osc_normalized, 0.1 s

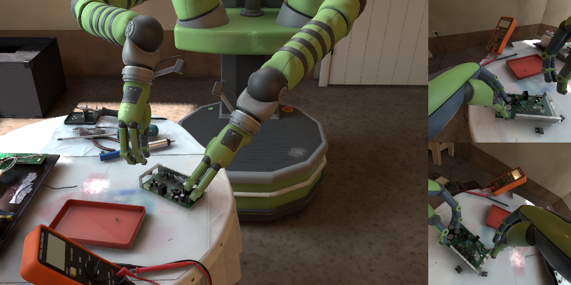R 810 -241 86, -3 3 -100, 96 -27 -4, 12, tips 15 27 146, 23 55 144, 6 54 143. L 842 -127 37, -11 -49 -87, -98 21 0, 28, tips 15 -19 147, 24 -58 144, 7 -65 142. Camera 1600 -34 604, -85 -6 -52, -6 100 -2

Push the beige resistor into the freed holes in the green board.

[0.000, 0.000, 0.000, 0.000, 0.000, 0.000, 0.18, 0.004, -0.103, -0.011, -0.015, 0.103, -0.006, 0.002, -0.050, -0.141, 0.000, 0.000, 0.000, 0.000, 0.000, 0.000, 0.80, 0.000, 0.000, 0.000, 0.000, 0.000, 0.000, 0.000, 0.000, 0.000]
